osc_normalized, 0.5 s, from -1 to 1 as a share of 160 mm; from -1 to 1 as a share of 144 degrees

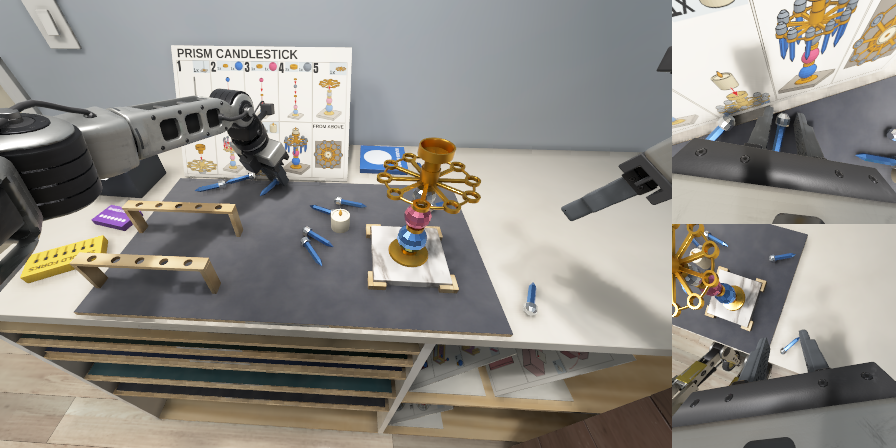R 408 -296 190, 36 23 -90, 52 -85 0, 42. L 676 179 27, 34 -19 -92, -48 -88 0, 30. Base. Head 3 44. Camera 122 5 412, 72 4 -69, 6 -100 0

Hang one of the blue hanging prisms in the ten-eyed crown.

[0.000, 0.000, 0.000, 0.000, 0.000, 0.000, 0.24, -0.003, -0.006, 0.051, -0.002, 0.000, 0.000, 0.83, 0.000, 0.000, 0.000, 0.000, 0.000]
